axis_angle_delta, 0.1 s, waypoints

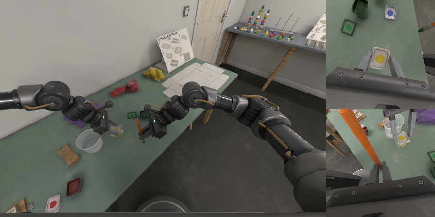R 409 95 151, -20 71 -68, 96 26 0, 10. L 472 240 109, 16 -40 -90, -93 -36 0, 50. Base. Head 0 48. Camera 129 0 643, 67 0 -74, 0 -100 0

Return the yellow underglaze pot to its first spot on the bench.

right position: 0.0 -0.1 0.0; rotation: -0.57 -0.80 -0.17 0.3; gripper: 0.0
left position: -3.2 6.6 4.6; rotation: 0.69 -0.15 -0.71 0.1; gripper: 4.0
base: 0.0 0.0 0.0
head: -0.5 0.0
